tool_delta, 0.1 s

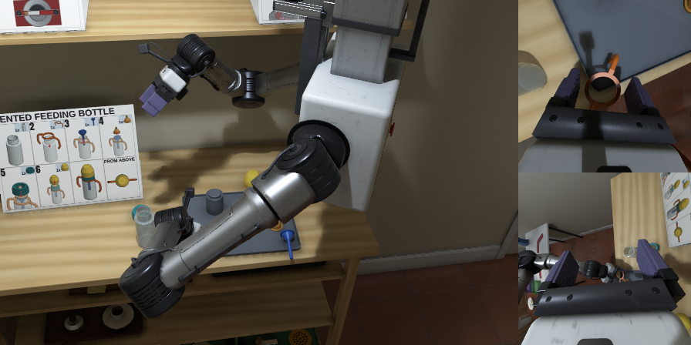R -236 800 1159, -66 62 -43, -23 37 90, 94. L -129 1168 1060, 23 82 52, 92 -1 -39, 72. Base. Camera 1253, 3 66 75, 100 -5 0

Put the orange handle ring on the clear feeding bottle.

R500500500 L500500500500500500462
